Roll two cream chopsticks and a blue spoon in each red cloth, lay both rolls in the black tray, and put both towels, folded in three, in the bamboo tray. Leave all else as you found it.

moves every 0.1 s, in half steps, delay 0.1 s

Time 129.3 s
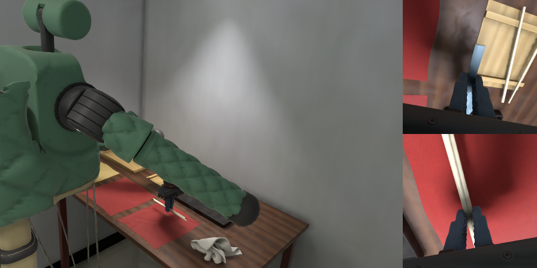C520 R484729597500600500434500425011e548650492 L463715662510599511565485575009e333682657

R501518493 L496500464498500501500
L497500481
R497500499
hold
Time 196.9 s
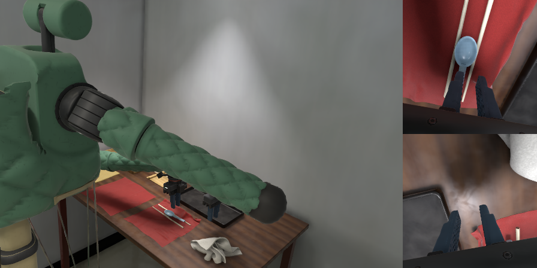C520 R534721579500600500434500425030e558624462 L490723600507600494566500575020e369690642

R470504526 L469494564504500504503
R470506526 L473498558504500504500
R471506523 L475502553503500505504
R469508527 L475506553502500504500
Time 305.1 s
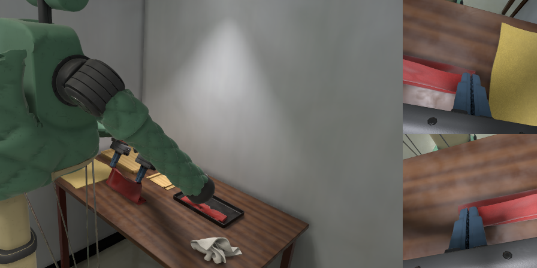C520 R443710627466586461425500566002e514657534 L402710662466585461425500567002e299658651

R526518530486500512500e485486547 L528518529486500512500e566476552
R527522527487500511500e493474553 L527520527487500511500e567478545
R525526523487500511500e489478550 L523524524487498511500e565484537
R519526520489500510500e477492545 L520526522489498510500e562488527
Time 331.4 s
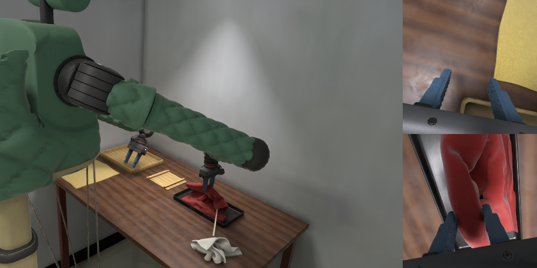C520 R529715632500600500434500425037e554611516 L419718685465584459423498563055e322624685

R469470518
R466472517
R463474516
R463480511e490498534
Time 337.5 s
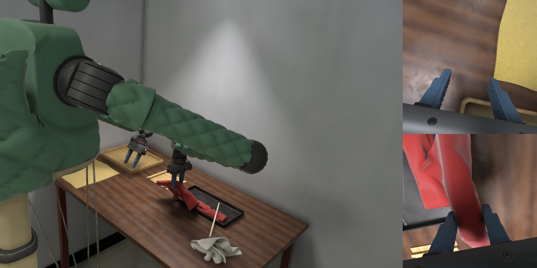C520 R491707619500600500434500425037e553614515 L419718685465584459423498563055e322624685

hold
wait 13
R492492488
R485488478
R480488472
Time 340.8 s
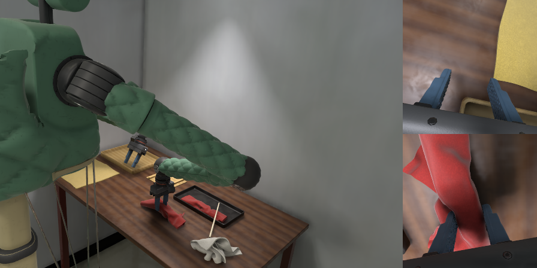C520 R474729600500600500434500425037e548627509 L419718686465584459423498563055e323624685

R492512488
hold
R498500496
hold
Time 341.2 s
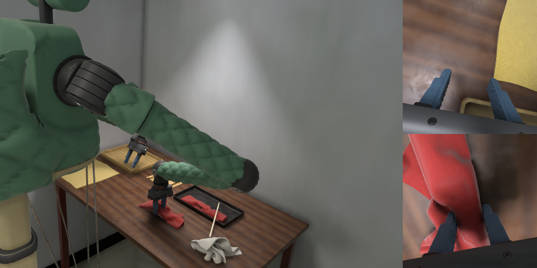C520 R473732598500600500434500425037e547629508 L419718685465584459423498563055e323624685

hold
hold
R498500496
R497504495
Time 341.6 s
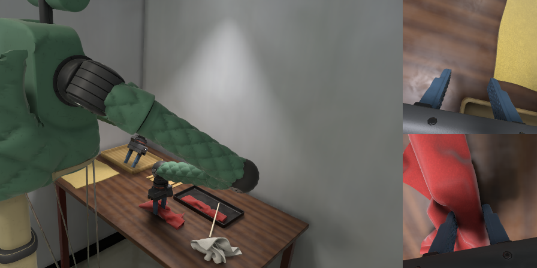C520 R473732598500600500434500425037e547629508 L419718686465584459423498563055e323624685

R496506491
R496508491
R494508492
R494508492
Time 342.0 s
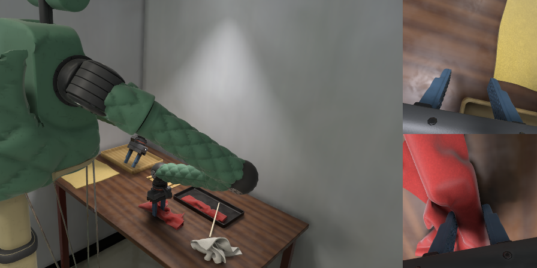C520 R472734597500600500434500425037e546630507 L419718685465584459423498563055e323624685

R496506493
R497502495
hold
hold
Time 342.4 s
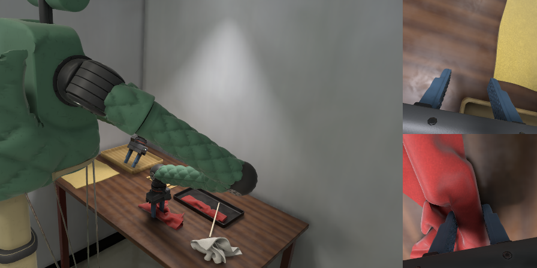C520 R471735596500600500434500425037e546631507 L419718686465584459423498563055e323624685

R501500497
hold
hold
R501498497500500500505
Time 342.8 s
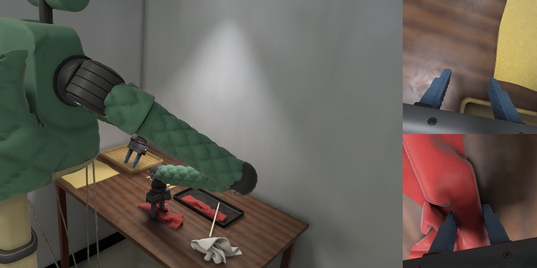C520 R471735596500600500434500425037e546631507 L419718685465584459423498563055e323624685

R501496497500500500513
hold
R499496498500500500508
R498494496
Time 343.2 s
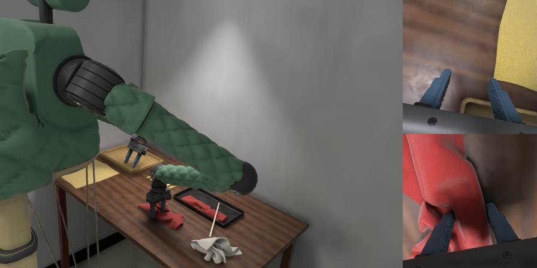C520 R471735596500600500434500425058e546631507 L419718685465584459423498563055e323624685

hold
hold
hold
hold
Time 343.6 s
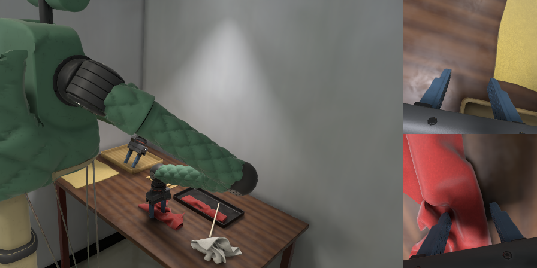C520 R471734596500600500434500425058e546631507 L419718685465584459423498563055e323624685

hold
R501480497 L514492484502502499497
R501462497500502500500 L528488471504502496493
R505450497500504500500 L542486459505504493494
R506448495500506500496e513476500 L550486448506504490494
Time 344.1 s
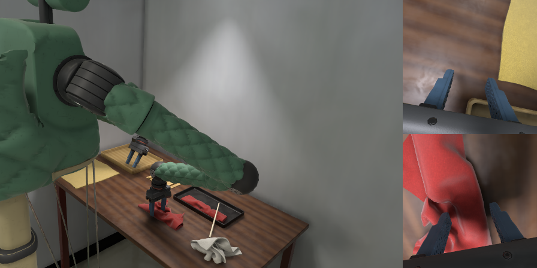C520 R471731596500600500434500425058e547629506 L422717683465585461423498564048e324624685

R511456495500514500500e513480496 L555488444510504488500
R518464491500520500497 L555492444512506488497
R528472489500526500496 L555494444511508486500e539512498
R536476487500528500500 L553492445509508487496
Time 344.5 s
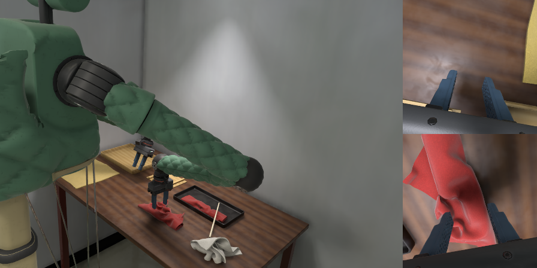C520 R474721595500600500426500432053e550625503 L434715671471590468426500567039e328627684

R545480482500528500496 L553492445510508488500
R549482482500530500500 L554494442512508488497
R551486481500530500497 L553496445511508486500
R547488486500528500500 L549496449511508486500
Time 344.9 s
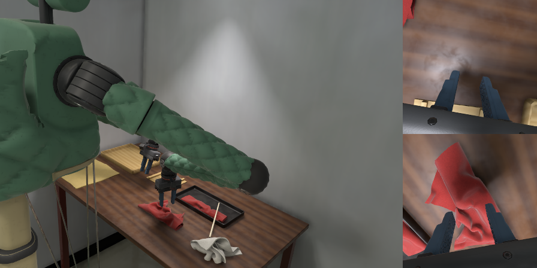C520 R483717592500600500413500450046e552622494 L445714659479595477431502572032e335629683

R539492489500528500497 L544496454512508488500
R537496493500530500500 L544498454510506488497e543514492
R531500496500530500497 L541502457508506489500e543512492
R530500498500530500500 L541506457509508491500
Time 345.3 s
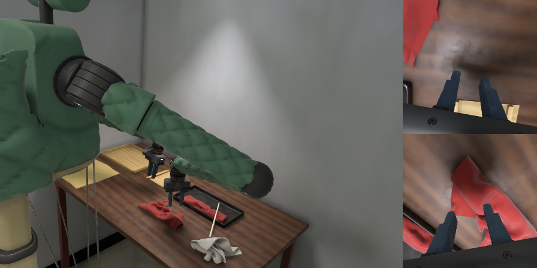C520 R493715590500600500404500470040e553621487 L456714649487598486435502576029e342633682

R529500499500528500497 L537510462509508491500
R527502500500528500500e501498497 L535512463509506491500
R526504503500528500497 L531516464507506492500
R524504504501528497500 L531518464507506492497
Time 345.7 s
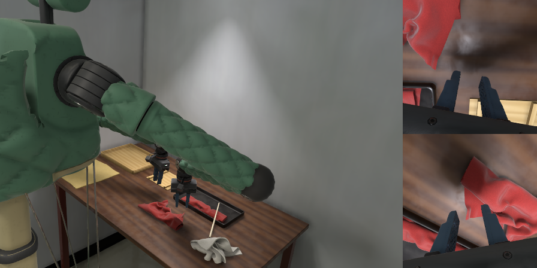C520 R500716590499600500400499493034e553621483 L465717640493599493439501579029e350636679

R521506503499528498497 L529520468507506492500
R518508505500524500500 L525516474507506492500
R512506507502518499500 L516512483505504493500
R506504504500514500500 L511510486504504496500
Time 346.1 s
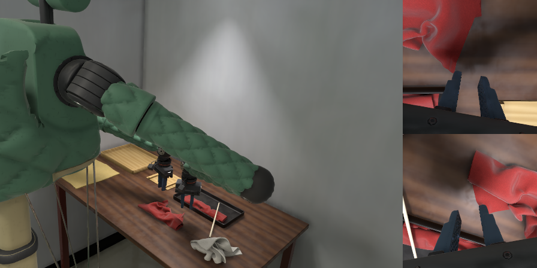C520 R505718591500600500401500513028e553622481 L472721633498600498443500582026e356640675

R503502501
hold
hold
hold
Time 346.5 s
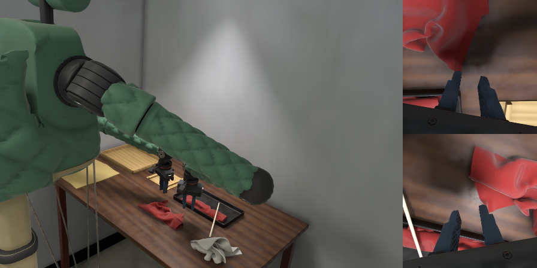C520 R507719591499600500402499519028e552623481 L473723631500600500445500583026e357641674

hold
hold
R496496500 L496498500
L494498501
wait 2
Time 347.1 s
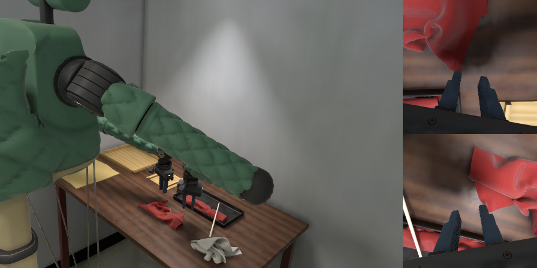C520 R506719591499600500402499519028e552623481 L473723631500600500444500583026e357641675

hold
L502498495500496500500
L504498489500492500500
L506500486500490500500
L507504483500488500500e520510490
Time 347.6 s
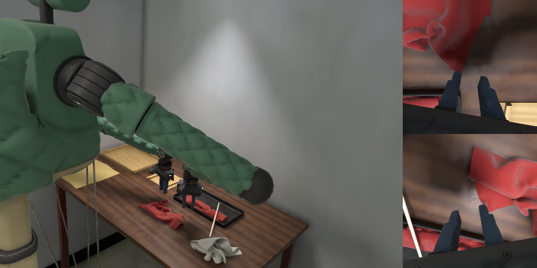C520 R506719591499600500402499519028e552623481 L474723630500600500442500581026e358642674

L507508483500486500500e519512488
L507510483501486497500e517514485
L506512486501486497500
R496498500 L504514489500486500500
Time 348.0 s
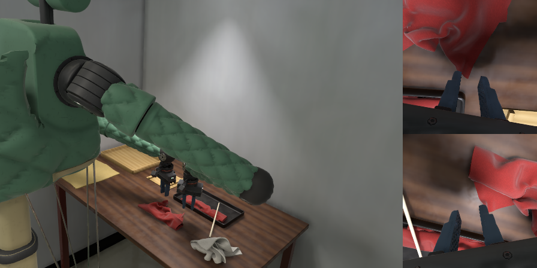C520 R506719591499600500402499519028e552623481 L476725627500600500434500575026e360645671

L503514492500486500500
L503516492500486500500
L501518493500486500500
L500520496500488500500
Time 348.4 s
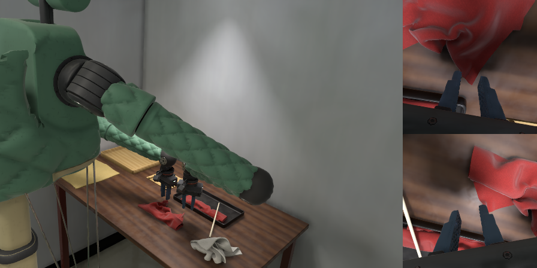C520 R506719591499600500402499519028e552623481 L477729625500600500426500568026e361648668

L498522501500492500500
L497524499
L497522499
L498516501
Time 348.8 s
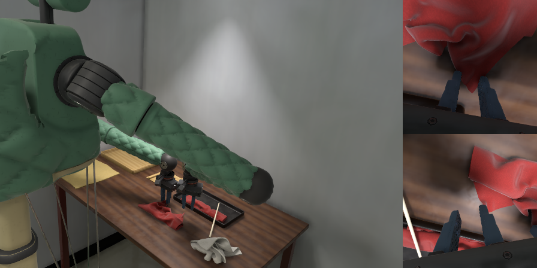C520 R506719591499600500402499519028e552623481 L477734624500600500422500563026e361651666

L498506501
hold
hold
hold
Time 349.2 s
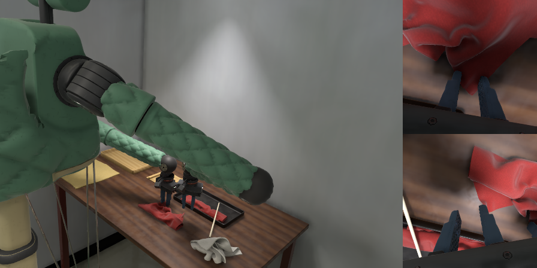C520 R506719591500600500402500519028e552623481 L477736624500600500422500563026e361652665

L496502502502500499497
L495502503502500499494
hold
L495502503500500500496
L493502504
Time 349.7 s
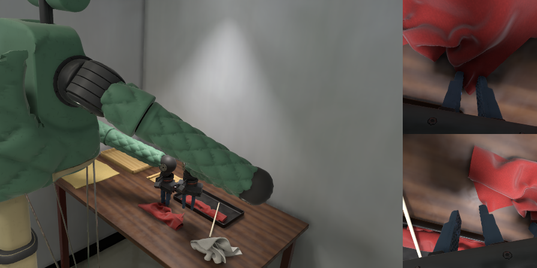C520 R506719591499600500402499519028e552623481 L477736624500600500422500563020e361652665

L493502504500500500496
hold
L494502501501500502497
L492502502
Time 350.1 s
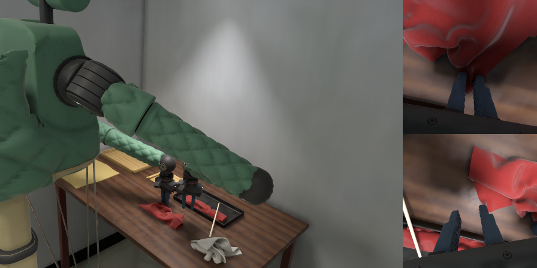C520 R506719591499600500402499519028e552623481 L477736625501600500422501563013e360652665

L493502504502500499497
hold
L495502503500500500497
L495502503
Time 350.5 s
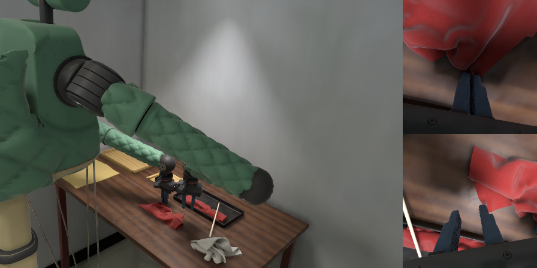C520 R506719591499600500402499519028e552623481 L476736625501600500422500563004e360652665

L493502504
hold
hold
L496502500501500502504
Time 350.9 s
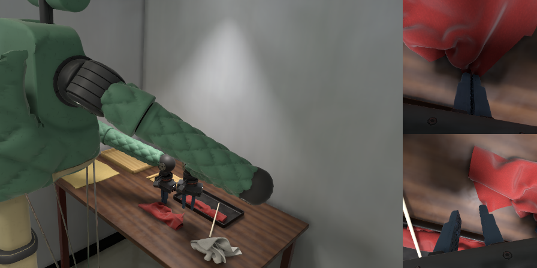C520 R506719591499600500402499519028e552623481 L476736626501600500422501563002e359651666

hold
hold
hold
hold
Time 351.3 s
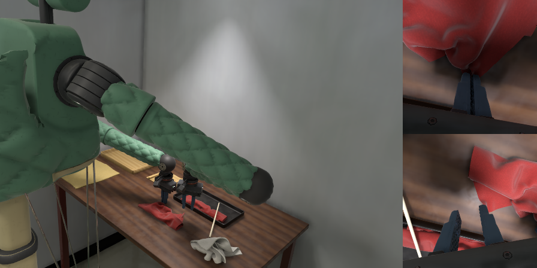C520 R506719591499600500402499519028e552623481 L476736626500600500422500563002e359651666

hold
L495494503
L494486505500498500500
L491478509e499488512
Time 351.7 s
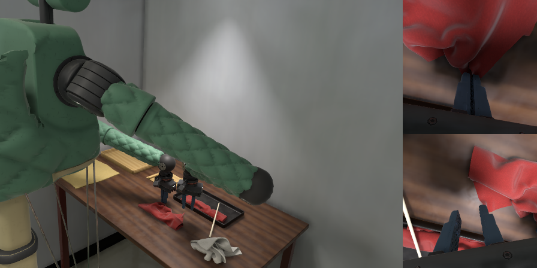C520 R506719591499600500402499519028e552623481 L475736626500600500422500563002e359651666

L488474512500496500500
L485476514500492500500
L480480514500492500500
L478484515500492500500
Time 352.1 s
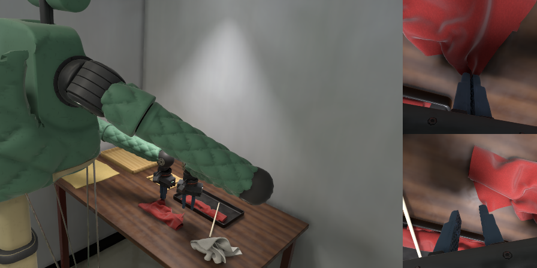C520 R506719591499600500402499519028e552623481 L473731629500600500419500559002e357649668

L482486513500492500500
L485488510500494500500
L488492508500496500500
L491496504
